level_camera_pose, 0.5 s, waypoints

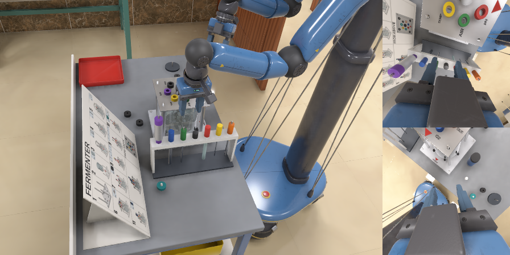R 140 729 1111, -20 90 -38, -89 0 46, 50. L 47 724 785, -4 99 10, 94 0 33, 44. Base. Camera 959, 5 72 70, 100 -7 0
R535682528480590462411500546050 L512681446496599510594500533044 B500500500

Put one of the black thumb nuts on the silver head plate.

R535682526480591463411500546050 L511682444496599511594500533044 B514487482
